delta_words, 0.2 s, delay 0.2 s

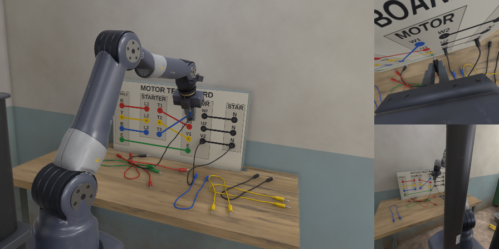R 31 272 1184, 16 87 47, 94 0 -33, 12. Base. Camera 503, 1 25 97, 100 -5 0

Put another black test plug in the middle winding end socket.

R right 25 down 33 away 1 close 12 B500500500
